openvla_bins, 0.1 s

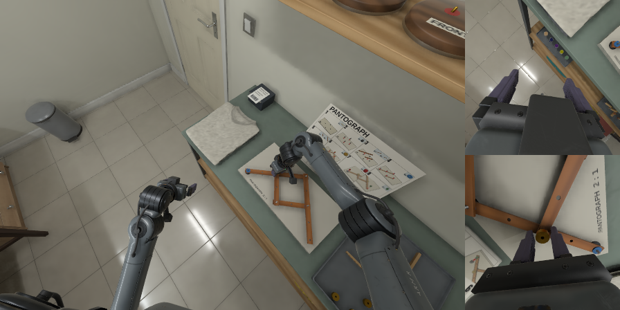R 220 83 852, 0 43 90, -91 38 -18, 34. L -207 121 721, 9 -4 100, 98 21 -8, 94. Base. Camera 860, 0 -43 -90

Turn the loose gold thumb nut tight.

128 128 128 128 110 90 91 128 128 128 128 128 128 255 128 128 128
